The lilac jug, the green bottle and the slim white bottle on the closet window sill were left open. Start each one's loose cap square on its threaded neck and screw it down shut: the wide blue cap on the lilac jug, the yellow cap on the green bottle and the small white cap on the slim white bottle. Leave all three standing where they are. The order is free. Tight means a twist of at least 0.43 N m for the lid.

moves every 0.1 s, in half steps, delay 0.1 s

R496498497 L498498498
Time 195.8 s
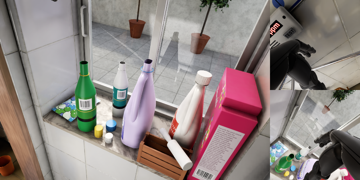C534 R460517381500600500540500592096t517487622i529606624m506607625r482607621e452503288 L311537472500600500459500409096t517513622i529394623m506393625r482393621e231524442

hold
Rr501490501
Rr504458495
Rr505436468
Rr504446448
R498496498r501473452
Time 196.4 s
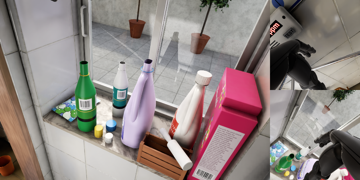C534 R460517381500600500540500592096t517487622i529606624m506607625r486567616e452503288 L311537472500600500459500409096t517513622i529394623m506393625r482393621e231524442

hold
hold
R498502498r500501497
R500522498502506500500t500506502i499494501m500494500
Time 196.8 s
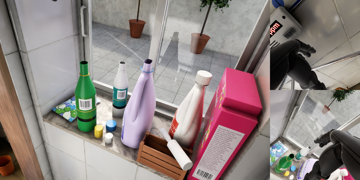C534 R460517381500600500540500592096t517487622i529606624m506607625r487540568e452503288 L311537472500600500459500409096t517513622i529394623m506393625r482393621e231524442

R504546499502514500500t500511502i499489501m500488500
R508574499504522501500t500512502i499489501m500488500
R510594500504526501500t500512500i499488500m500488500
R512602502504526501500t500510500i499488500m500488500e506634523
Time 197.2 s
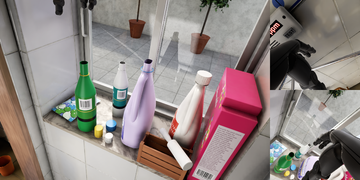C534 R462527381500600502549499587083t517497624i528596625m506597625r487541567e454515289 L311537472500600500459500409096t517513622i529394623m506393625r482393621e231524442

R512604502504524501500t500509500i499489500m500488500
R510606500504520501500t500511500i499489500m500488500
R510604500502518500500t500511500i500495500m500495500
R512604500502516500500i500495500m500495500
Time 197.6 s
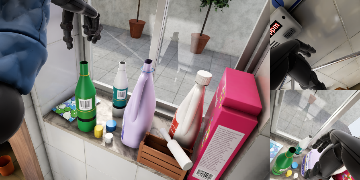C534 R465550382499600505564496577058t517508624i527582625m506583625r487541567e453544293 L311537472500600500459500409096t517513622i529394623m506393625r482393621e231523442

R514604500502514498500t500502500i500497500m500497500
R514604500502514498500t501514498i499490499m500489498r500500498e466564486
R512604500502512500500t500499500i500499500m500499500r500499500e465558490
R512604500502510500500t500499500m500501500e464552488
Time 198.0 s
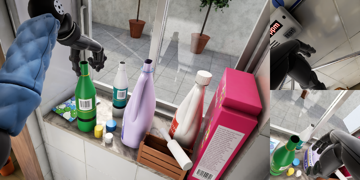C534 R468574383500600507572495569043t517517624i526576625m506577624r487541566e446559290 L311537472500600500459500409096t517513622i529394623m506393625r482393621e231524442

R512604500502510500500r500500501e465546492
R510606502502508500500e466544496 L496498497
R510604502502506498500e465542500
R510604502502504498500e467540505
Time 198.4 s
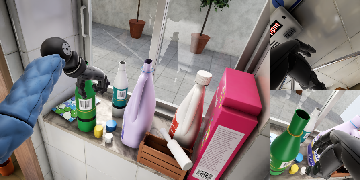C534 R471598383499600508577495563045t517516624i526577625m506577624r487540567e438569288 L311537472500600500459500409096t517513622i529394623m506393625r482393621e231524442

R510604502500504500500e470536509
R510600502500502500500e473534514
R510590504e475532516
R506570501
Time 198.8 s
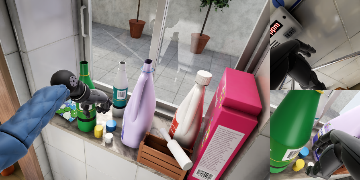C534 R474621384500600508579495561045t517516624i526577625m506578624r487540567e431577290 L311537472500600500459500409096t517513622i529394623m506393625r482393621e231524442

R504546501
R502522498
R498504498
hold
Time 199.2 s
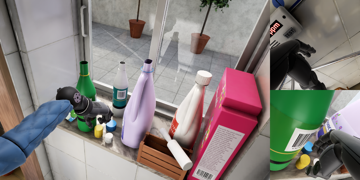C534 R475633385500600509579495561045t517516624i526577625m506578624r487540567e429581292 L311537472500600500459500409096t517513622i529394623m506393625r482393621e231524442

hold
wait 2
R498496498
R498494498
hold
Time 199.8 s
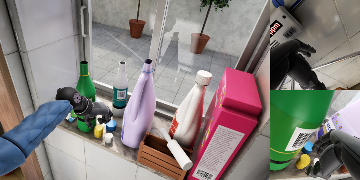C534 R475633384500600509579495561045t517516624i526577625m506578624r487540567e428581291 L311537472500600500459500409096t517513622i529394623m506393625r482393621e231524442

hold
hold
R499516508
R499536518
R499546518
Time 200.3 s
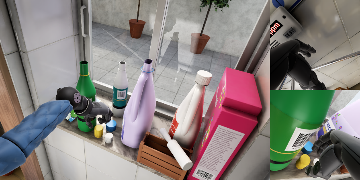C534 R475634385500600509579495561045t517516624i526577625m506578624r487540567e428581292 L311537472500600500459500409096t517513622i529394623m506393625r482393621e231524442

R500546512e485520526
R499540504e484518520
R498530500
R498516498
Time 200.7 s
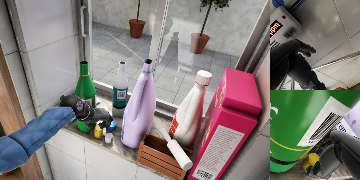C534 R476644388500600509579495561045t517516624i526577625m506578624r487540567e426585298 L311537472500600500459500409096t517513622i529394623m506393625r482393621e231524442

hold
hold
Rt500505500i500497500m500497500
Rt500507500i499495500m500495500
Ri499495500
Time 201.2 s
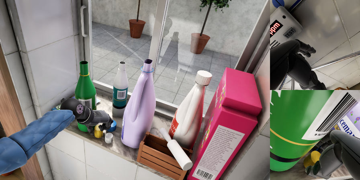C534 R475647388500600509579495561042t517518624i526576625m506576624r487540567e425586298 L311537472500600500459500409096t517513622i529394623m506393625r482393621e231524442

Rt500505500i499494500m500495500
Rt500505500i499494500m500495500
Ri499494500m500495500
Rt500500499i500499500m500498500
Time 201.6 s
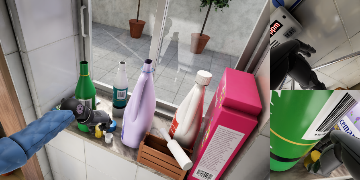C534 R475646388500600509579495561030t517523624i526569625m506571625r487540567e425586298 L311537472500600500459500409096t517513622i529394623m506393625r482393621e231524442

Rt500505498i500498499
Rt501511498i500496499m500497499r500500497
Rt501515497i499493498m500495498
Rr500500497
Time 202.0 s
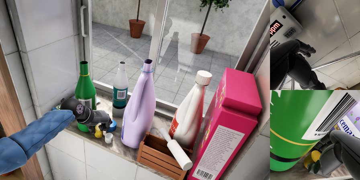C534 R475646388500600509579495561029t517524623i526569625m506570625r487541565e425586298 L311537472500600500459500409096t517513622i529394623m506393625r482393621e231524442

Ri499492498m500493498r500500497
Rt501513497r500500497
hold
Rm500494498r500500497
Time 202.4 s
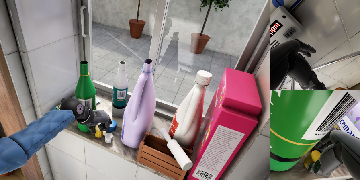C534 R475647388500600509579495561028t517525623i525568625m506570625r487541561e425586298 L311537472500600500459500409096t517513622i529394623m506393625r482393621e231524442

R498496498
R498486498
R498474498r500501498
R499458496506500503500
R499444492513504508500
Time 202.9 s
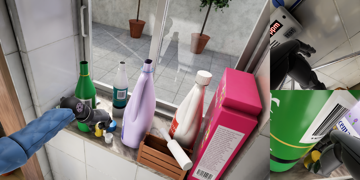C534 R475644388500600509579495561028t517525623i525568625m506570624r487541559e426585297 L311537472500600500459500409096t517513622i529394623m506393625r482393621e231524442

R505436481525514520500t502513497r500501498e502484462
R507434469539524533500e490488452
R511434459551534545500e477490441
R512432455562540553500e463496443
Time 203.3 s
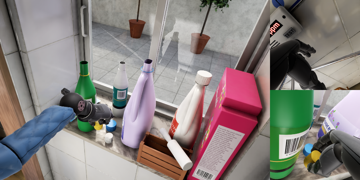C534 R476631385487595528585496552028t517525623i525568625m506570624r487542557e426581289 L311537472500600500459500409096t517513622i529394623m506393625r482393621e231524442

R508428453571544559500e448506447
R504426454576544564500e436516457
R497424457580540568500e427526475
R490420462584536569500e418536494
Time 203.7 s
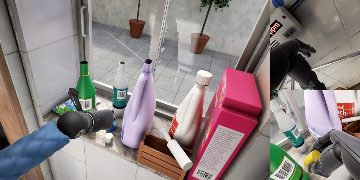C534 R477615377469557576595517526028t517525623i525568625m506569624r486542556e415582277 L311537472500600500459500409096t517513622i529394623m506393625r482393621e231524442

R483418471585530571500e416544514
R477418480584524577500e420544529
R475420490580516580500
R474420498577510584500
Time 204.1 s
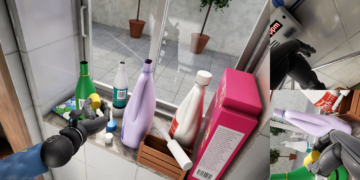C534 R475595371479485597581552526028t517525623i525568625m506569624r486542556e398590278 L311537472500600500459500409096t517513622i529394623m506393625r482393621e231524442

R475422504570504591500
R478426508563500594500
R483432515553496596500
R486436520544492599500e548452433
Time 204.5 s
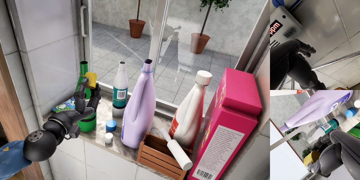C534 R472576371513434574539572557028t517525623i525568625m506569624r486542556e388593280 L311537472500600500459500409096t517513622i529394623m506393625r482393621e231523442

R490442521535490595500e594412410
R493448519525490591500e625378412
R495456519516490588500
R495462519510492587500
